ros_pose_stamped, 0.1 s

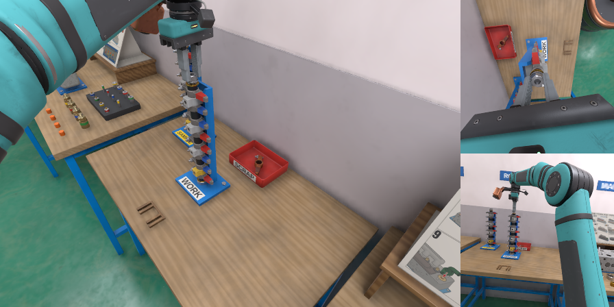R 660 448 381, 0 0 -100, -97 -24 0, 23. Base. Camera 406 -83 633, 43 63 -65, 82 -57 0
pose: {position: {x: 0.6596, y: 0.4477, z: 0.3813}, orientation: {x: 0.788, y: -0.615, z: 0.002, w: 0.001}}
gripper: {position: 0.0234}
base: {forward: 0.0000, left: 0.0000, turn_left: 0.000}

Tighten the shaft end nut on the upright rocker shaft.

pose: {position: {x: 0.6599, y: 0.4493, z: 0.3807}, orientation: {x: 0.588, y: -0.809, z: 0.001, w: 0.002}}
gripper: {position: 0.0004}
base: {forward: 0.0000, left: 0.0001, turn_left: 0.000}
